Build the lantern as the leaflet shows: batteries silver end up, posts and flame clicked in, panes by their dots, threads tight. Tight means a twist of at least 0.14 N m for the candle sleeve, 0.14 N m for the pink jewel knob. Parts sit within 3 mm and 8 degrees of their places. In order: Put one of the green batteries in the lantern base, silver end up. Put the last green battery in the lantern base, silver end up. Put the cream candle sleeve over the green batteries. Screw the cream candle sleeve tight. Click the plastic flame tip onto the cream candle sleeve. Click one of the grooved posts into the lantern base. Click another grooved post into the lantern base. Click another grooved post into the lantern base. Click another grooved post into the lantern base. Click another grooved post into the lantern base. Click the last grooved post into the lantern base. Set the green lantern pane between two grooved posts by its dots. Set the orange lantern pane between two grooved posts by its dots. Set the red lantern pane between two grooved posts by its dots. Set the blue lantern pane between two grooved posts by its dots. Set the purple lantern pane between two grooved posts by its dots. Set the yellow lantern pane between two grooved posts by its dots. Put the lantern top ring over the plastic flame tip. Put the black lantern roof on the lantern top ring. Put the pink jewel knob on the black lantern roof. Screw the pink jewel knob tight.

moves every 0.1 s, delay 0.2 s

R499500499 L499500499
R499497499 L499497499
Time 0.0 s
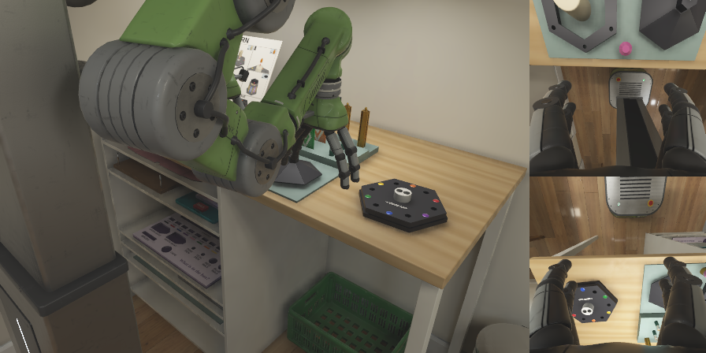C529 R526595434500600500425500567126t518426647i518574647m482574647r482426647e490560372 L474595481500600500575500434126t518574647i518426647m482426647r482574647e416557437

R500491500e500491500 L500491500e500491500
R500483500e500483500 L500483500e500483500
R499476499e500477500 L499476499e500478500
R499473499e500475500 L499473499e501477500
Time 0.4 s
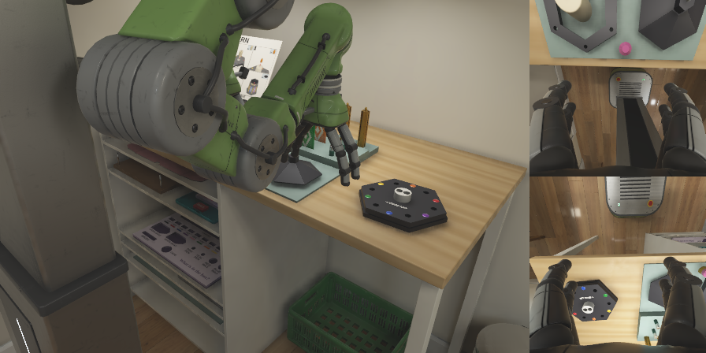C529 R526589434500600500425500567126t518426647i518574647m482574647r482426647e490556372 L474589481500600500575500434126t518574647i518426647m482426647r482574647e416553437

R499475499e500477500 L499475499e500477500
R500477499e500478500 L500477500e500478500
R500478500e500478500 L500478500e500478500
R500479500e500478500 L499478499e500478500
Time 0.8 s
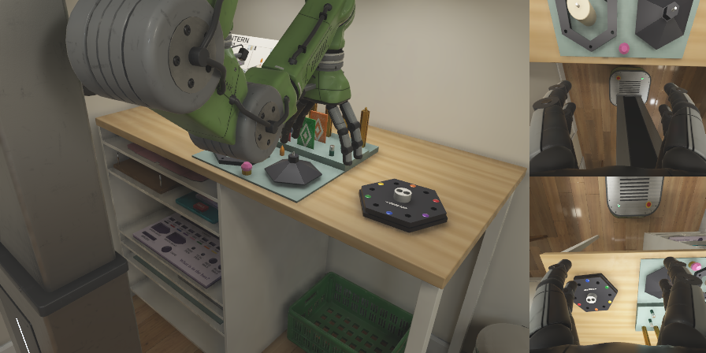C529 R526579434500600500425500567126t518426647i518574647m482574647r482426647e490545372 L474579481500600500575500434126t518574647i518426647m482426647r482574647e416543437

R499483499e500482500 L499482499e499481499
R499489499e499489499 L499490499e499487499
hold
hold
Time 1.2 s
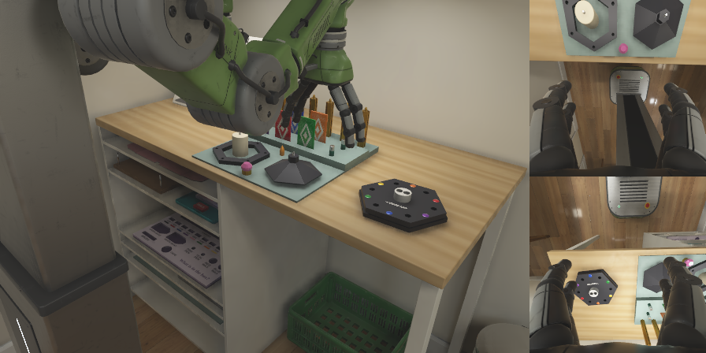C529 R526573434500600500425500567126t518426647i518574647m482574647r482426647e490538372 L474573481500600500575500434126t518574647i518426647m482426647r482574647e416535437

L500499500
hold
hold
B500500498
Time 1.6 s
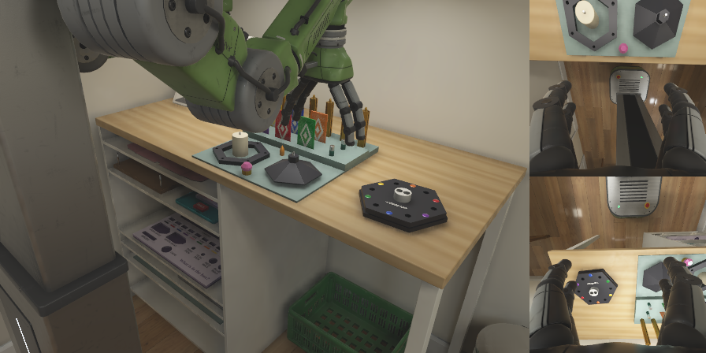C529 R526573434500600500425500567126t518426647i518574647m482574647r482426647e490538372 L474573481500600500575500434126t518574647i518426647m482426647r482574647e416535437

B499501493
B498502485
L499499499 B497502477
B495503469
B494504462
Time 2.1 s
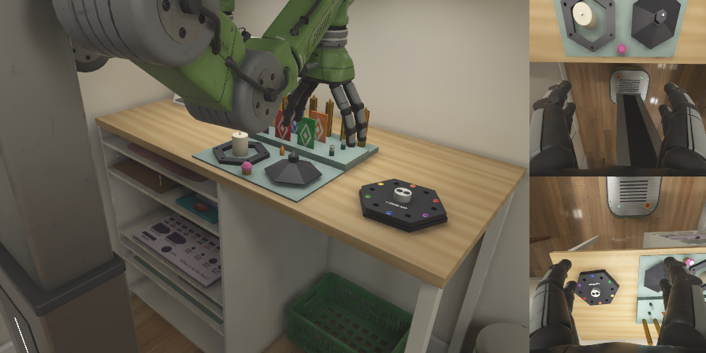C529 R527573431500600500427500569126t518426647i518574647m482574647r482426647e488538370 L476573480500600500573500431126t518574647i518426647m482426647r482574647e417535438

B494504455
B493505449
B492506443
B491507437
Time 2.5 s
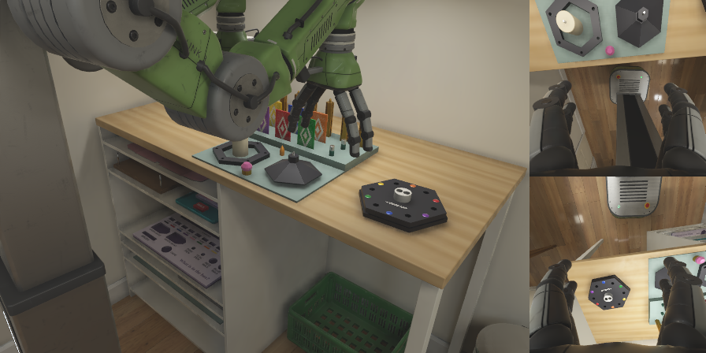C529 R528573418500600500438500578126t518426647i518574647m482574647r482426647e482538363 L485573473500600500562500422126t518574647i518426647m482426647r482574647e420535440

B491507431
B490507427
B489508424
B489508421
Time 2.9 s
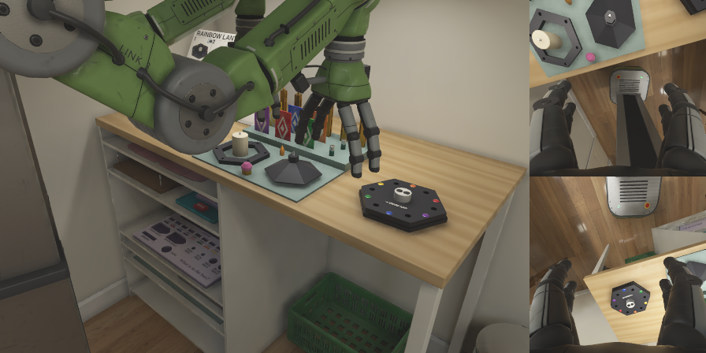C529 R528573401500600500453500588126t518426647i518574647m482574647r482426647e471538354 L494573463500600500548500412126t518574647i518426647m482426647r482574647e426535442

B489508418
B489509417
B488509417
B488509417
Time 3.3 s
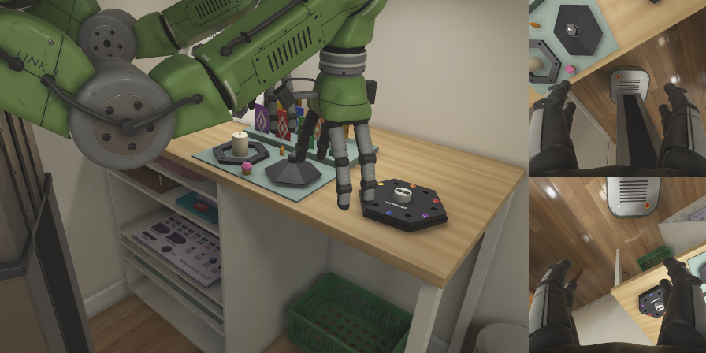C529 R521573376500600500478500598126t518426647i518574647m482574647r482426647e455538347 L505572444500600500522500402126t518574647i518426647m482426647r482574647e433535443

B488508417
B489508418
B489508421
B490508425
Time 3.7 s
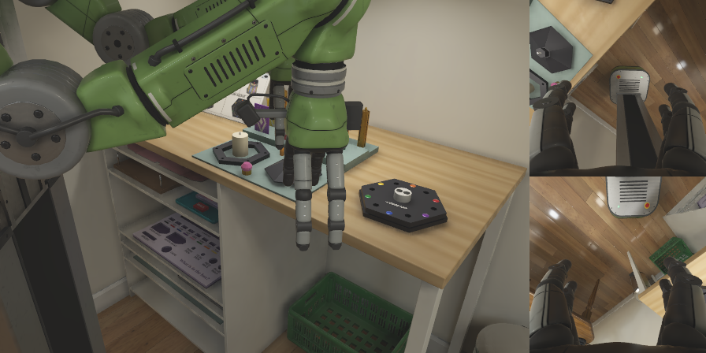C529 R510573358500600500500500600126t518426647i518574647m482574647r482426647e438538343 L510573428500600500500500400126t518574647i518426647m482426647r482574647e440535442

B490508428
B491507433
B491506438
B492506444
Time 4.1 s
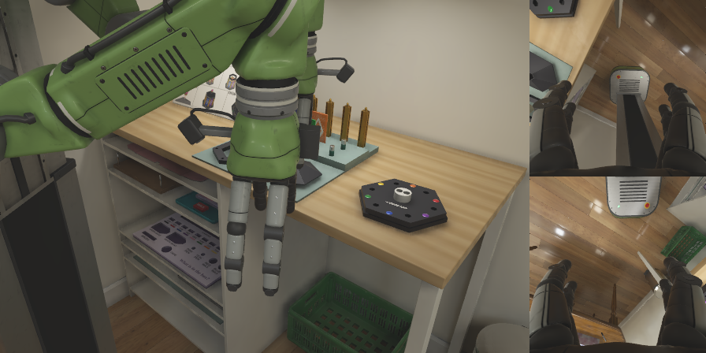C529 R496573342500600500522500598126t518426647i518574647m482574647r482426647e422538344 L511573410500600500478500402126t518574647i518426647m482426647r482574647e446535440

B493505450
B494504457
B495503464
B496503471
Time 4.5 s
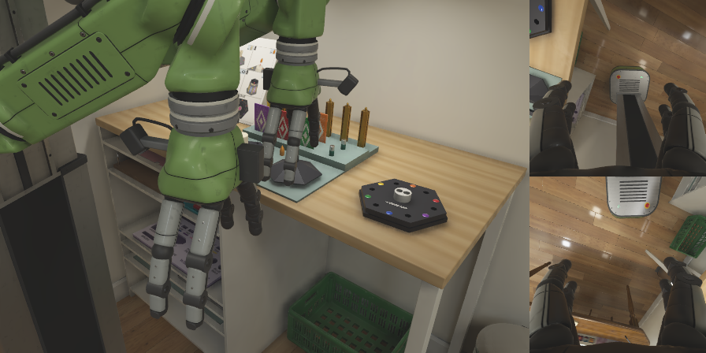C529 R483573333500600500538500593126t518426647i518574647m482574647r482426647e412538347 L509572398500600500463500407126t518574647i518426647m482426647r482574647e450535438

B497502479
B498501487
hold
hold
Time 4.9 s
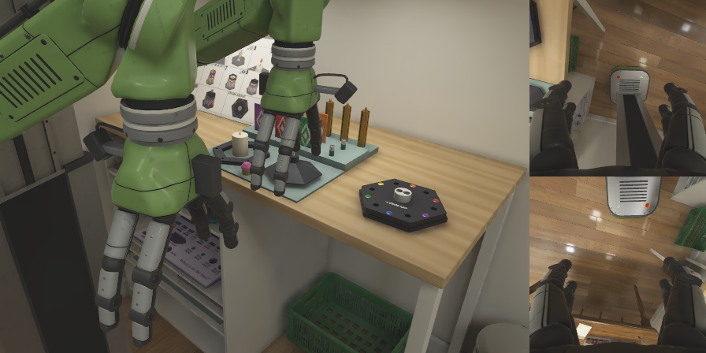C529 R476573329500600500545500589126t518426647i518574647m482574647r482426647e407538348 L508572391500600500455500411126t518574647i518426647m482426647r482574647e451535437

hold
L511500495500499500500t500494500i500506500m500506500r500494500
L524501489500497500500t500489500i500511500m500511500r500489500
L538502484500495500500t500489500i500512500m500512500r500488500
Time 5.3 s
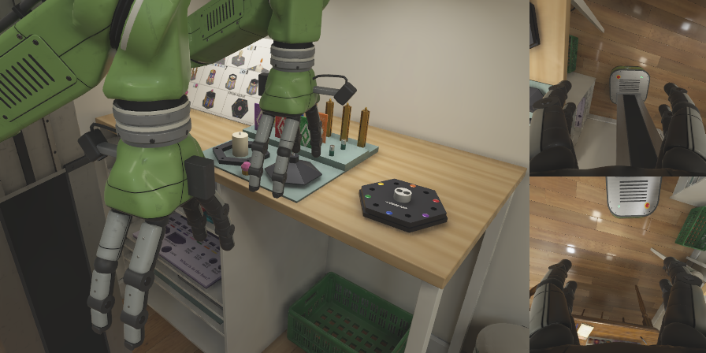C529 R476573329500600500545500589126t518426647i518574647m482574647r482426647e407538348 L508573391500600500455500411126t518574647i518426647m482426647r482574647e453535435

L548503482500494499500t500491500i500511500m500511500r500489500
L555504484500493499500t500494500i500511500m500511500r500489500
L555504492499492499500t500495500i500511500m500511500r500489500
L547505514499488499500t500495500i500511500m500511500r500489500e529501493
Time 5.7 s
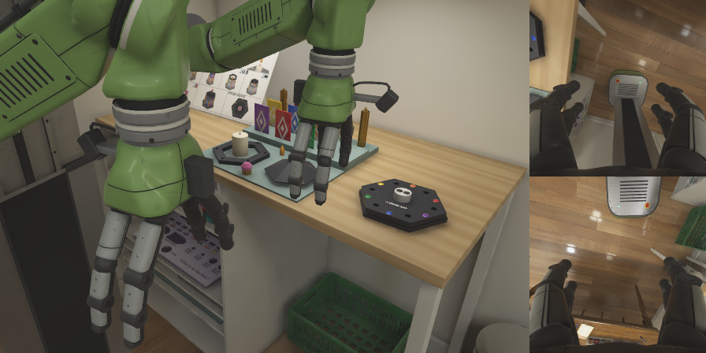C529 R476573329500600500545500589126t518426647i518574647m482574647r482426647e407538348 L526574385499600501462500408103t518560647i518441647m482441647r482559647e469535424

L537507536499485498500t500493500i500511500m500511500r500489500e515501506
L526509550499484498500t500492500i500511500m500511500r500489500e505504515
L518509557500483498500t500491500i500511500m500511500r500488500
L513509559500483499500t500491500i500512500m500512500r500488500
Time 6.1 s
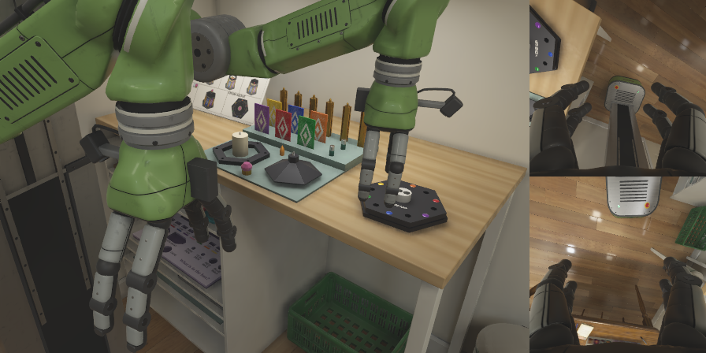C529 R476573329500600500545500589126t518426647i518574647m482574647r482426647e407537348 L546578396499600500483499402079t518551647i518456647m482456647r482544647e478535425

L510510558500483500500t500491500i500512500m500512500r500488500
L507511558501483500500t500492500i500512500m500512500r500488500
L504510558501483499500t500490500i500513500m500513500r500487500
L500511559501482499500t500488500i500506500m500506500r500494500
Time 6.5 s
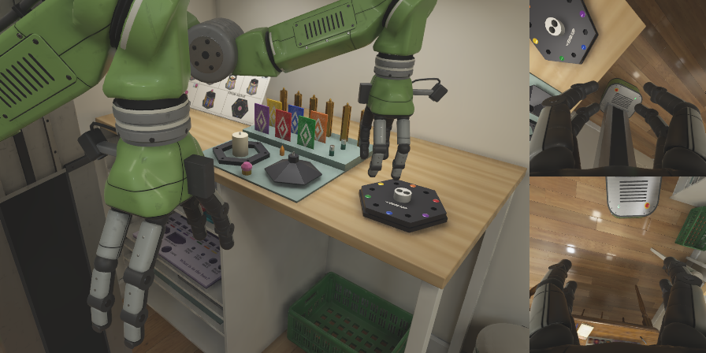C529 R476573329500600500545500589126t518426647i518574647m482574647r482426647e407537348 L550582422499600499508499400054t518540647i518470647m482470647r482530647e477538433

L497510560501481500500t500488500i500506500m500506500r500494500
L495511559501480500500t500487500
L495512559501479500500t500492497i500515495m500515495r500485495
L495513558501478500500t500498500i500501500m500501500r500499500
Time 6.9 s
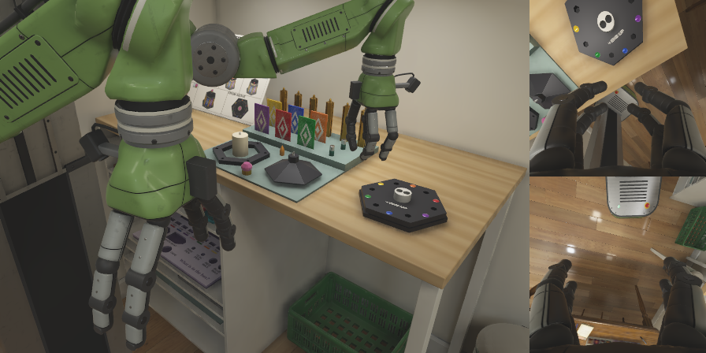C529 R476573329500600500545500589126t518426647i518574647m482574647r482426647e407537348 L549587447500600499536499407031t518525647i518479647m482479647r482521647e475541439

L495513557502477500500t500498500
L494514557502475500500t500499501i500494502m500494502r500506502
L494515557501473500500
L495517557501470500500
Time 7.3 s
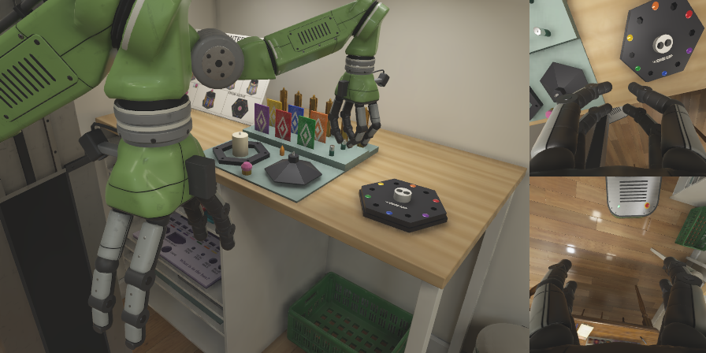C529 R476573329500600500545500589126t518426647i518574647m482574647r482426647e407537348 L547593472500600499565500424024t518521646i518481647m482481647r482519647e476544445

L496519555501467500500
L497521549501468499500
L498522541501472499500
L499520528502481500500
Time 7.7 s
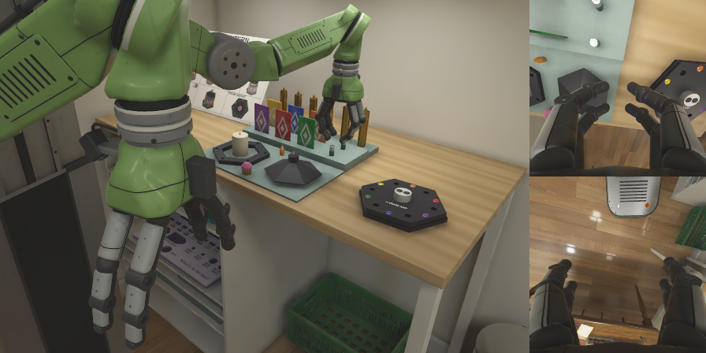C529 R476573329500600500545500589126t518426647i518574647m482574647r482426647e407538348 L545600493499600499590500457025t518520646i518480647m482480647r482520647e480547455

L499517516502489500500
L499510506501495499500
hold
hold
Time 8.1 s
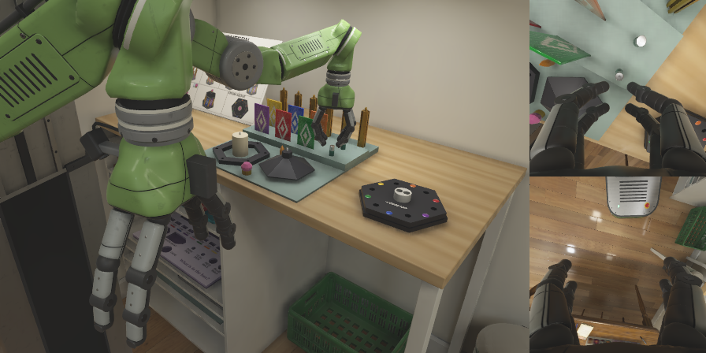C529 R476573329500600500545500589126t518426647i518574647m482574647r482426647e407538348 L544609504499600499598500481025t518520646i518480647m482480647r482520647e482549459

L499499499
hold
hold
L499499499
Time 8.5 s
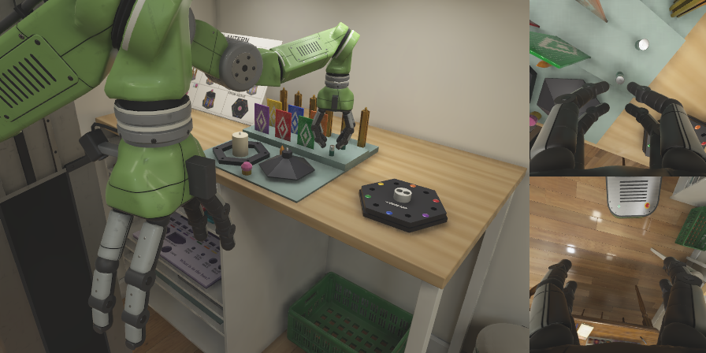C529 R476573329500600500545500589126t518426647i518574647m482574647r482426647e407537348 L544609504500600500598500481025t518520646i518480647m482480647r482520647e482549459

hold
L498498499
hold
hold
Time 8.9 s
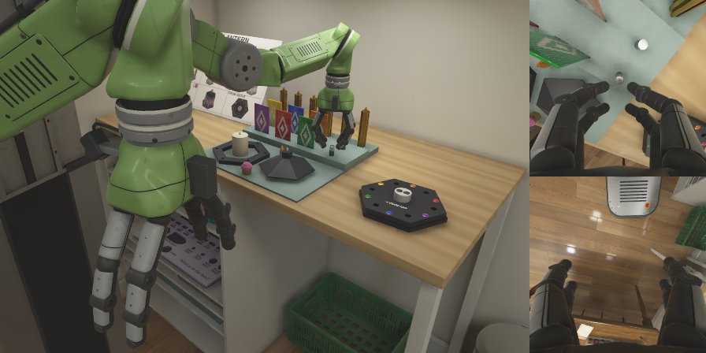C529 R476573329500600500545500589126t518426647i518574647m482574647r482426647e407537348 L544609504500600500598500481025t518520646i518480647m482480647r482520647e482549458

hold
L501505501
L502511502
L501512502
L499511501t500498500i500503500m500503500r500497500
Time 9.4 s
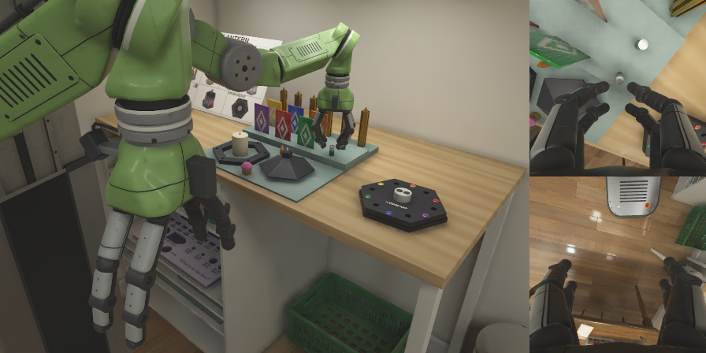C529 R476573329500600500545500589126t518426647i518574647m482574647r482426647e407537348 L545612505500600500598500481025t518520646i518480647m482480647r482520647e483550459

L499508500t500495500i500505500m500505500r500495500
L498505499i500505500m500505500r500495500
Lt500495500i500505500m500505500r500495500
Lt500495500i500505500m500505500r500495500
